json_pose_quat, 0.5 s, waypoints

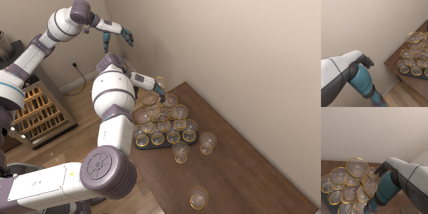R 688 104 338, 1 -1 -100, 92 -40 1, 110, tips 21 -7 153, 30 123 155, 6 123 155. L 620 445 405, 0 0 -100, -100 0 0, 119, tips 21 13 152, 30 -130 154, 6 -130 154. Camera 645 -530 1123, 8 58 -81, 95 -29 -11
{"right": {"position": [0.688, 0.104, 0.338], "rotation": [0.006, 0.836, 0.549, 0.000], "gripper": 0.110, "thumb": [0.021, -0.007, 0.153], "index": [0.030, 0.123, 0.155], "middle": [0.006, 0.123, 0.155]}, "left": {"position": [0.620, 0.445, 0.405], "rotation": [0.000, 0.707, -0.707, -0.001], "gripper": 0.119, "thumb": [0.021, 0.013, 0.152], "index": [0.030, -0.130, 0.154], "middle": [0.006, -0.130, 0.154]}}

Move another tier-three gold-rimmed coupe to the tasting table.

{"right": {"position": [0.687, 0.104, 0.337], "rotation": [0.005, 0.836, 0.548, 0.000], "gripper": 0.099, "thumb": [0.021, -0.001, 0.153], "index": [0.030, 0.116, 0.155], "middle": [0.006, 0.117, 0.155]}, "left": {"position": [0.620, 0.445, 0.406], "rotation": [0.000, 0.707, -0.707, 0.000]}}
